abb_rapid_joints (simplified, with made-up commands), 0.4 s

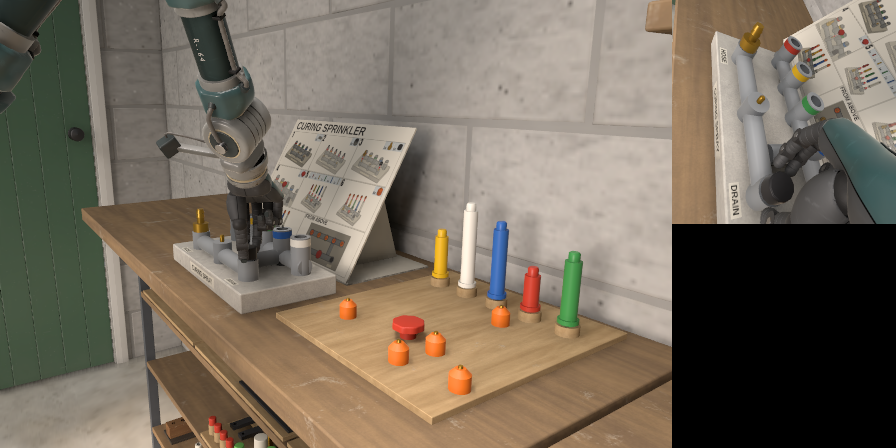R joints 12 144 -66 124 -123 -5 -110, 285 -516 86, 0 1 -100, 94 -35 0, 39, tips 15 20 124, 24 74 125, 7 73 125, -10 40 66, -22 39 60. Torso joints 625. Base. Camera -563 -398 322, 93 -29 -23, -30 -95 0
MoveAbsJ [11.6,143.5,-66.3,123.7,-123.1,-5.5,-109.8], v10, fine, tool0;
g_MoveTo 38.7;
Set_thumb [14.7,19.9,124.4];
Set_index [23.9,73.8,125.2];
Set_middle [6.7,73.5,124.9];
Set_ring [-10.1,39.9,66.1];
Set_little [-21.6,38.8,59.5];
Set_torso [625.5];
Set_base [0.0,0.0,0.0];

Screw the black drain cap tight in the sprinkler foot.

MoveAbsJ [11.6,143.5,-66.3,123.7,-123.0,-5.3,-109.7], v10, fine, tool0;
g_MoveTo 20.9;
Set_thumb [15.8,34.0,122.0];
Set_index [23.4,65.8,124.3];
Set_middle [6.2,65.8,124.0];
Set_ring [-10.1,39.9,64.1];
Set_little [-21.0,39.3,58.6];
Set_base [-0.1,0.0,0.0];
